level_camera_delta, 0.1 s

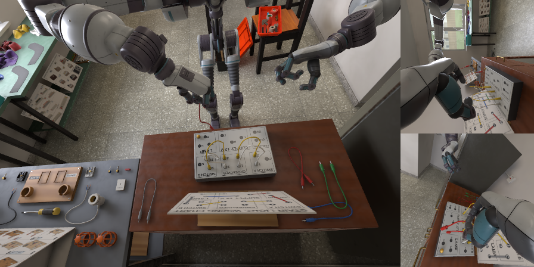R -79 502 401, -1 100 -1, 96 1 -30, 0, tips 25 49 133, 28 63 135, 9 56 78. L 244 537 464, -41 53 -74, 91 16 -39, 28, tips 24 -24 134, 24 -92 135, 9 -54 93. Base. Camera 799, -14 86 49, 99 16 0

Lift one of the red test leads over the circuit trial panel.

R551490499501492499500t502515491i503486490m500500500 L544507493501500500501t500501501i500500500m500500500 B500500500
